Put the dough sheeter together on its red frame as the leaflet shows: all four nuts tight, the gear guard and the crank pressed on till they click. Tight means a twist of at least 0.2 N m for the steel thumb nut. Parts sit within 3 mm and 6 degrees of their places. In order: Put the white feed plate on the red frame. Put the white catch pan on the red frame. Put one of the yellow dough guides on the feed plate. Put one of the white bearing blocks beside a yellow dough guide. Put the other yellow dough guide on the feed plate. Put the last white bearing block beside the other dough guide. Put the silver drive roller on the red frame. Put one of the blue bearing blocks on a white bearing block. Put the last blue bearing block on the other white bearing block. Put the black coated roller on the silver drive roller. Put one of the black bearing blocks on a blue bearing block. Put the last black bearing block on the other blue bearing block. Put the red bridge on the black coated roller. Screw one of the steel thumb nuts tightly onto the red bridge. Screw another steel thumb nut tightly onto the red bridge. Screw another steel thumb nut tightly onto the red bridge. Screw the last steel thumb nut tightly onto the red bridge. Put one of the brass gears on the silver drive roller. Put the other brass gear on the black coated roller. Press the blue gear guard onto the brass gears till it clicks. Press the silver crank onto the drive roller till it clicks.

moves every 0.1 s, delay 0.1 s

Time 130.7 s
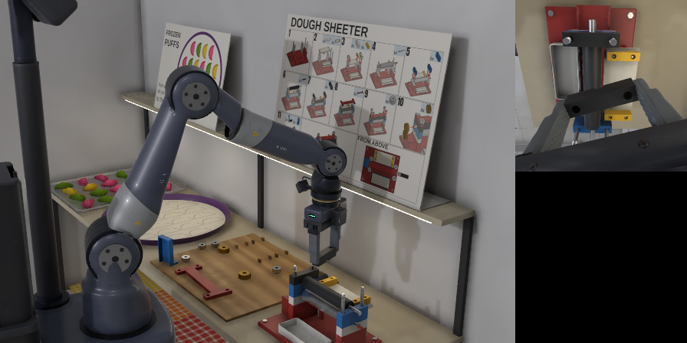C518 R538668618501600501562499578075e465569601

R525497451500516500500
R521500457499516499500
R515504470499512499500
R509507483500508500500
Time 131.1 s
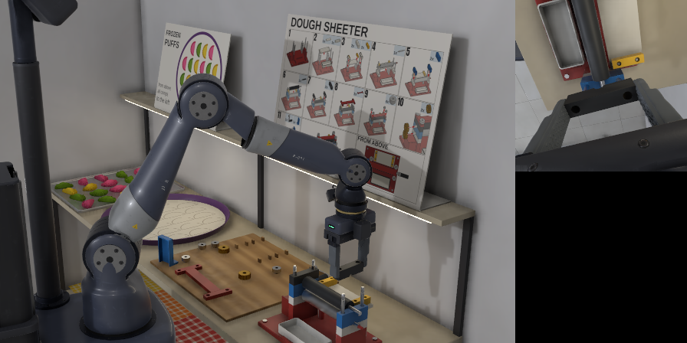C518 R549668597501600501580499560075e472573592

R504505492500504500500
hold
hold
hold
hold
